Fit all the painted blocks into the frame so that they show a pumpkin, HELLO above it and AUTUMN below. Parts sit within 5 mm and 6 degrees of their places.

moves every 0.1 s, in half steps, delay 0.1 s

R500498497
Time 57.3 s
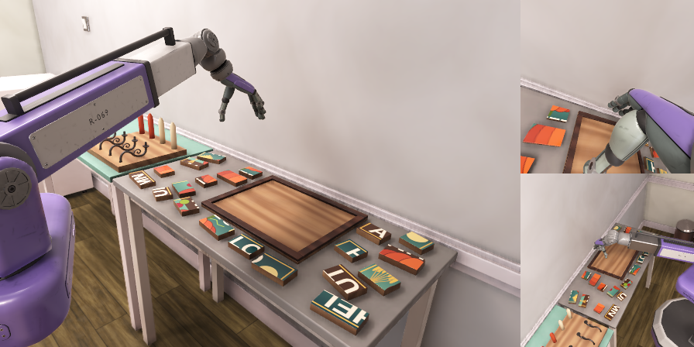C523 R492567521500600500593500537093t515490622i521603619m504605623r487605619l472601598e457522485

hold
Ri501500500r500493502l500498501
Ri502500500m501500500r500464501l501481507
Rm502500500r501442485l504457503
Rm502500500r503438464l509439482
Ri501500500r504460461l509451468
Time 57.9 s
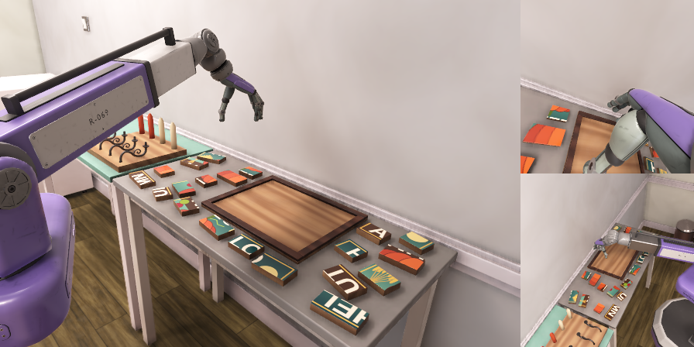C523 R492567521500600500593500537093t515490622i523603619m505605623r487560616l473572605e457522485

Rr503483471l507473470
Rr501497489l503492483
Rr500499494
R504500493t500504500i500497501m500496500r500499497l501499497
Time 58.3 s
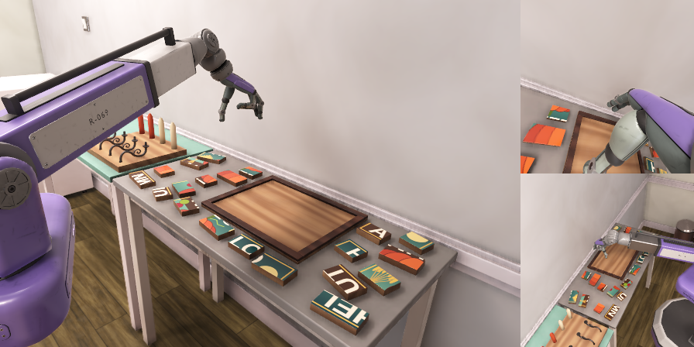C523 R492567521500600500593500537093t515490622i524603619m506605623r491533581l481533573e457522485

R513506482t500507500i500494502m500493500
R529516461500498500500t500510500i500491503m500490500
R548526437t500511500i500492502m500489500
R567536414500498500500t500511500i500491502m500489500
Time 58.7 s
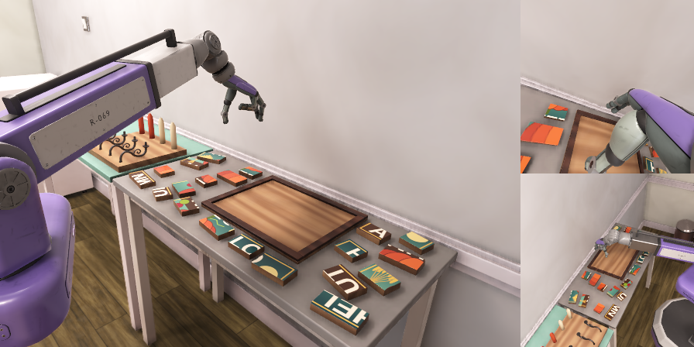C523 R495569517500600500593500538083t515498622i524596621m506597623r491532579l481532571e461525479

R579544397500496500500t500511500i500491501m500489500
R585550389t500503500i500492501m500495500
R586550387501496499500t500501500m500496500
R587550389501496499500t500499500
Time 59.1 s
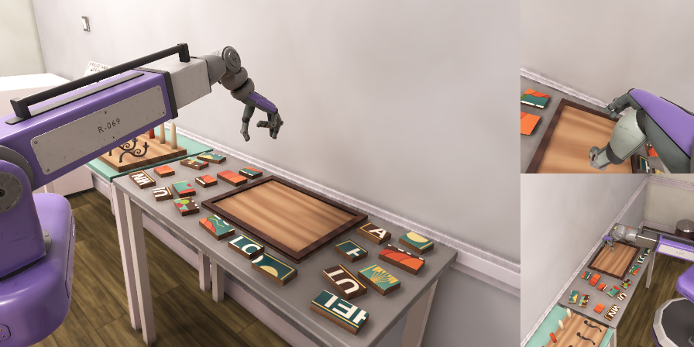C523 R510578498500600500592500540063t515508622i524586623m506586623r491532579l481532571e473533461

R586550387t500501500i500499500
R586550387500496500500t500503500
R586550387t500506500i500497500m500496500r500500498l501500499
R587550389499496499500t500501500i500499500m501500500r500500499l501500500
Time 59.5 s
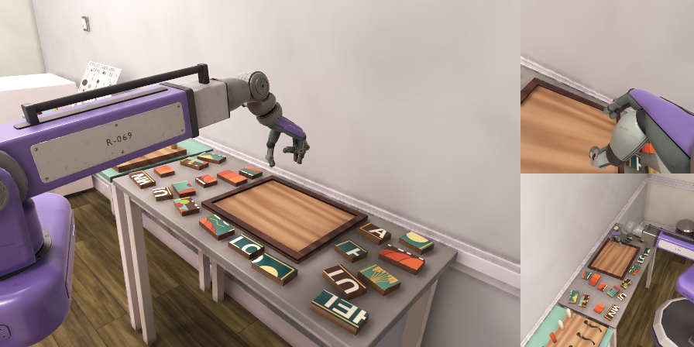C523 R525587479500600501591500542061t515509622i524584623m506585623r491532579l481532571e484539446

R586550390t500504500i500498500m500498500
R585554389499496499500t500499500i500501500m500502500
R586560387m500501500
R582566394500496500500
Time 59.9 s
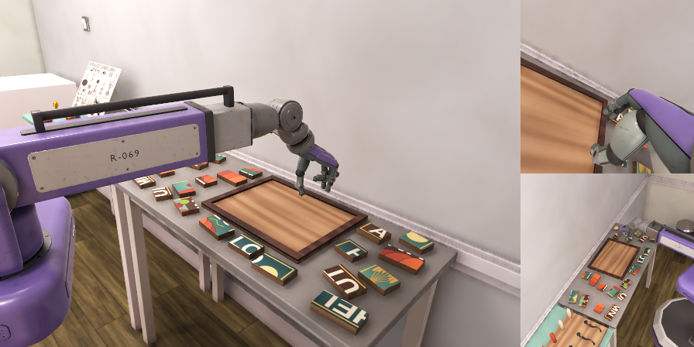C523 R544599455500600500589500545056t515512622i524583623m506583623r491532578l482532570e501550424

R573570405
R555560428
R537546449
R519526471499498499500
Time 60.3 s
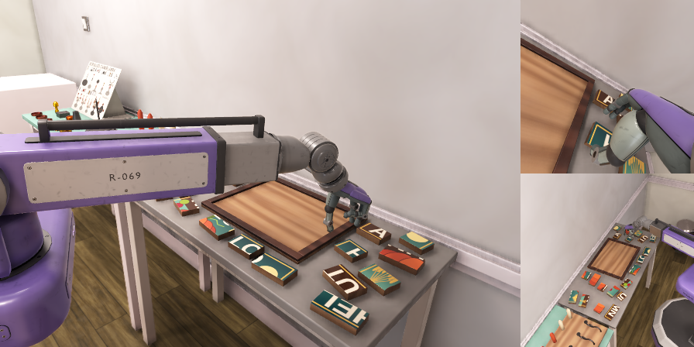C523 R557612439499600500589500547058t515511622i524584623m506584623r491532578l482532570e512560412

R507510487
hold
hold
hold
